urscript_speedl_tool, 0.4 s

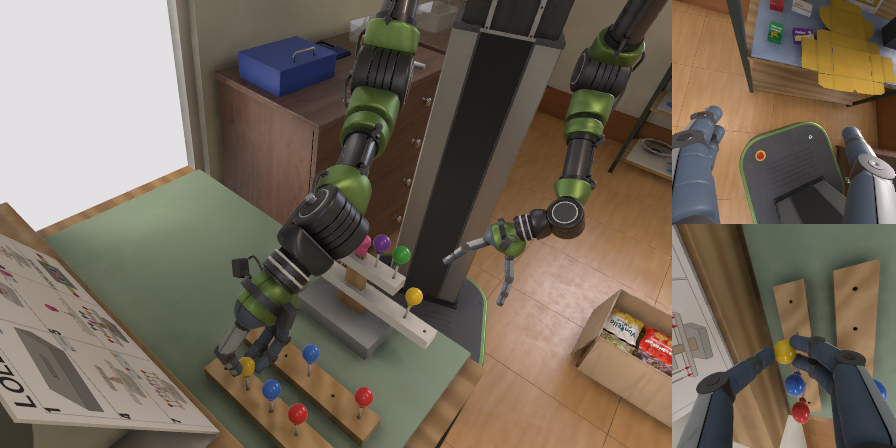R -67 573 358, -23 95 -21, 69 31 65, 14, tips 0 -17 144, 12 15 146, -12 15 146. L 403 750 721, -44 83 -32, -76 -16 63, 126, tips 0 75 145, 12 -74 147, -12 -74 147. Base. Camera 1455, 7 65 76, 99 -10 0

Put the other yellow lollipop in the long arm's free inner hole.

speedl(in_tool([0.053, 0.010, -0.106, 0.01, -0.21, 0.05]), a=5) # right
rq_move(255) # right
set_thumb([0.000, 0.000, 0.000]) # right
set_index([0.000, 0.000, 0.000]) # right
set_middle([0.000, 0.000, 0.000]) # right
speedl(in_tool([0.000, 0.000, 0.000, 0.00, 0.00, 0.00]), a=5) # left
rq_move(0) # left
set_thumb([0.000, 0.000, 0.000]) # left
set_index([0.000, 0.000, 0.000]) # left
set_middle([0.000, 0.000, 0.000]) # left
set_base([0.000, 0.000, 0.000])
